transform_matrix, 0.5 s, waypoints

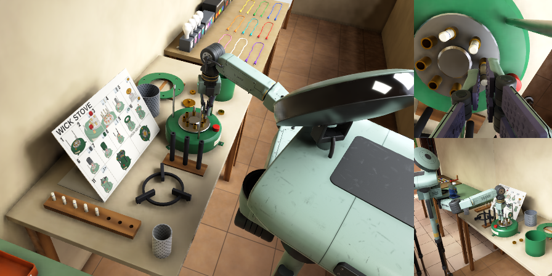R 669 -363 144, 0 0 -100, -75 -66 0, 6. Base. Camera 93 538 959, 39 -63 -67, -80 -60 10
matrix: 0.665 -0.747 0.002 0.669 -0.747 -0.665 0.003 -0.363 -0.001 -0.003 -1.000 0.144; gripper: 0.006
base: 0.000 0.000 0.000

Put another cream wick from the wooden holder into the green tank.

matrix: 0.665 -0.747 0.003 0.669 -0.747 -0.665 0.003 -0.363 0.000 -0.004 -1.000 0.131; gripper: 0.000
